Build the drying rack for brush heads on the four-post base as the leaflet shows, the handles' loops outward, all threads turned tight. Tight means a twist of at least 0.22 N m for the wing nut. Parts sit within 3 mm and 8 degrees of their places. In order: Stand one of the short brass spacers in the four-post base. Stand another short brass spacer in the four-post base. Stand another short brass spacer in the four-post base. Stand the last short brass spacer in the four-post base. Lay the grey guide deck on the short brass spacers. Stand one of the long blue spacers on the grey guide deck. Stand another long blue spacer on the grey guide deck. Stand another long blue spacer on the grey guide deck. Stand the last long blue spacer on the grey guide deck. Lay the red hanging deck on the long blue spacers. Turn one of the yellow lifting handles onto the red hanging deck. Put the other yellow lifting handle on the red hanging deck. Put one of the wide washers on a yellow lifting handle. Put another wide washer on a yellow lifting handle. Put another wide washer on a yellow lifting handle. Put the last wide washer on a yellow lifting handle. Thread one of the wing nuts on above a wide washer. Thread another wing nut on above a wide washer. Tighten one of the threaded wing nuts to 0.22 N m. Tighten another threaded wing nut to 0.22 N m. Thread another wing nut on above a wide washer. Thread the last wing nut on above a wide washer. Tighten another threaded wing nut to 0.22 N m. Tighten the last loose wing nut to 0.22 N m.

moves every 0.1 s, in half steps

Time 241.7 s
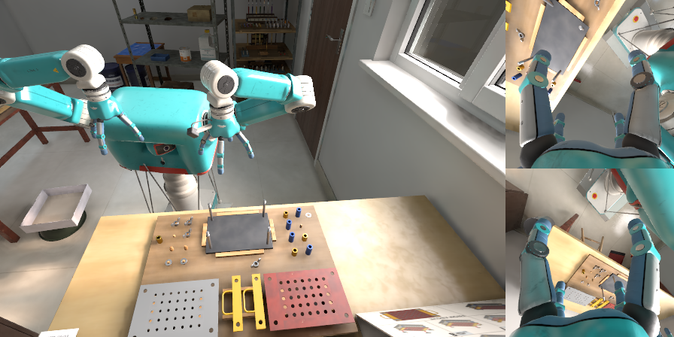C542 R399600397501600500600499491126t500427623i572500623m500572623r428500623e327561400 L480603384500600500400500509126t500573623i573500623m500427623r427500623e535577424

R500498503 L500498503
R500494503 L500494503
R500484503e505506485 L500482503e501496493
R500470503e508504478 L500468503e502486488
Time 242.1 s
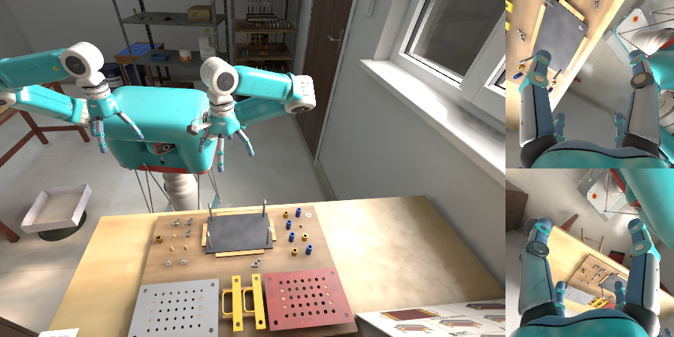C542 R399598397501600500600499491126t500427623i572500623m500572623r428500623e327562399 L480601384500600500400500509126t500573623i573500623m500427623r427500623e535577423

R500460503497500500500e508492481 L500460503e502476491
R500452503e510484488 L500452503498500499500e501470490
R500448503e509478492 L500448503e499468492
R500454500e507476495 L502454501e500466494
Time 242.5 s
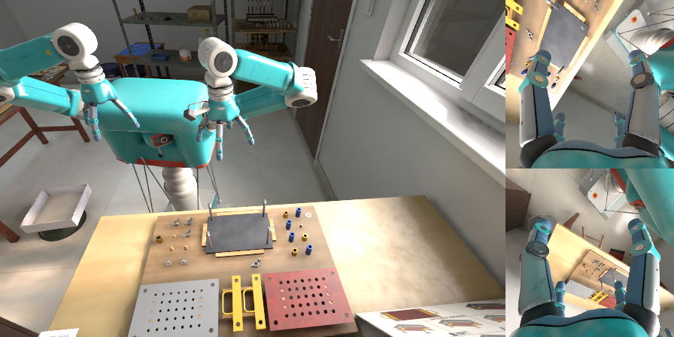C542 R399588398501600499600499491126t500427623i572500623m500572623r428500623e329558396 L481591384500600499400501509126t500573623i573500623m500427623r427500623e535571421

R502454501e505474497 L499456502e500466497
R500458503e505474497 L499458502e500466497
R500460503e504472498 L502458501e500468497
R499462502e503472500 L502460501e501468498
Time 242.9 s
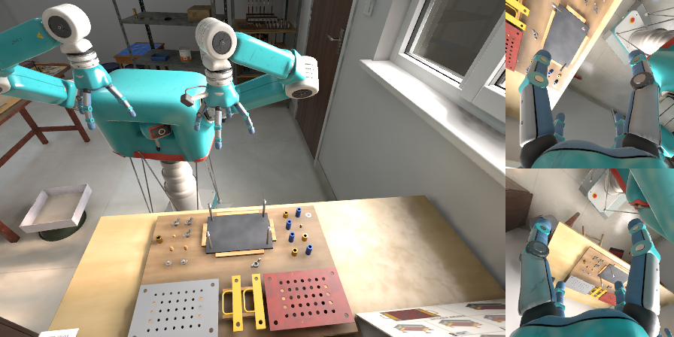C542 R399579398501600499600499491126t500427623i572500623m500572623r428500623e331552396 L481582384500600500400500509126t500573623i573500623m500427623r427500623e534563420

R500460500e504474498 L499460502e501470496
R500460500e504472498 L499462502e501470496
R500458500e504470498 L500458500e500468494
R500458503e504470498 L502458501e500468494
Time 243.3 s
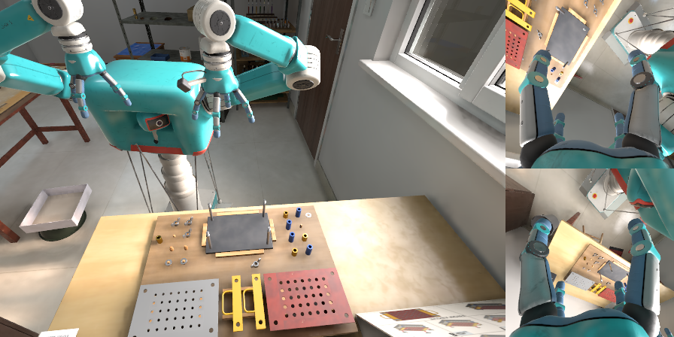C542 R399570397501600499600499491126t500427623i572500623m500572623r428500623e331546396 L481573384500600499400500509126t500573623i573500623m500427623r427500623e534556419

R500460503e504472498 L499460502e500468494
R500460500e504472498 L500460500e500468494
R500460500e505474497 L500458500e500466497
R500464500e505476494 L500464500e500464500
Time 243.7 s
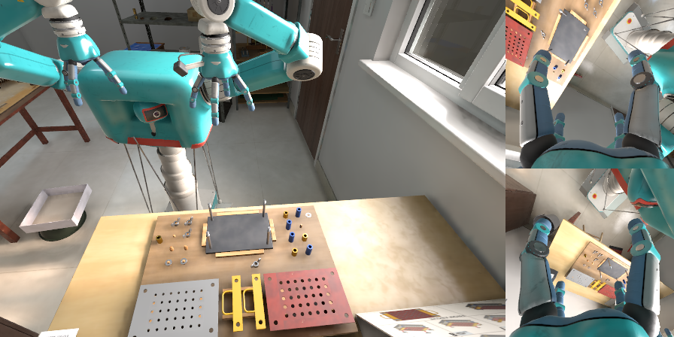C542 R399562397501600499600499491126t500427623i572500623m500572623r428500623e332540395 L480565384500600500400500509126t500573623i573500623m500427623r427500623e534549418

R500472500e504480493 L500472500e503464505
R499484502502500501500e504494493 L499484502e502478504
Re505504494
hold
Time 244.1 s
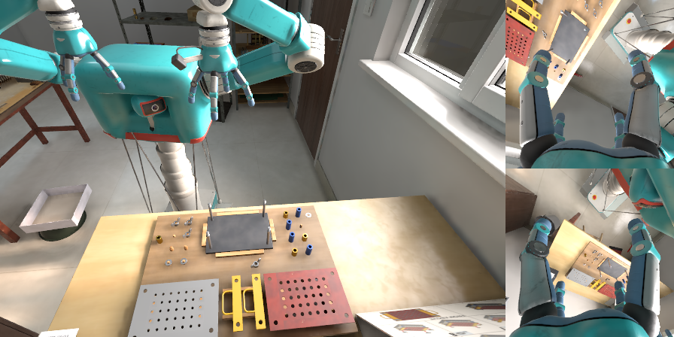C542 R399560397500600500600500491126t500427623i572500623m500572623r428500623e333538394 L480563383500600500400500509126t500573623i573500623m500427623r427500623e534544418

R502496501 L502496501
hold
hold
E492506
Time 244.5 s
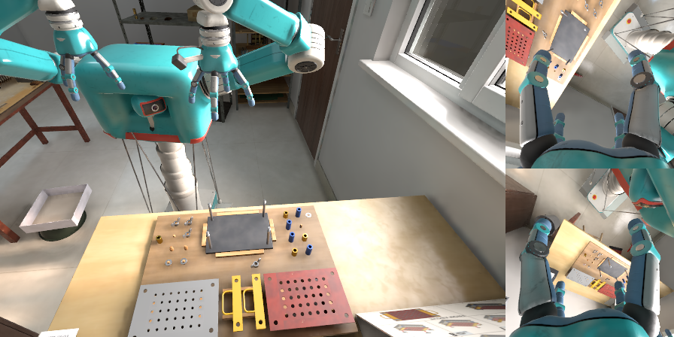C542 R399560397500600500600500491126t500427623i572500623m500572623r428500623e334538394 L480563383500600500400500509126t500573623i573500623m500427623r427500623e534544418

E469525
E436552
E404578
E382595
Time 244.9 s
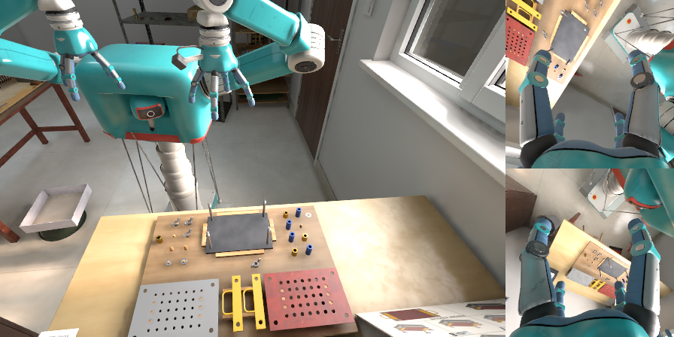C542 R399560397500600500600500491126t500427623i572500623m500572623r428500623e334538394 L480563384500600500400500509126t500573623i573500623m500427623r427500623e534544418

E376600
E387591
E414569
hold
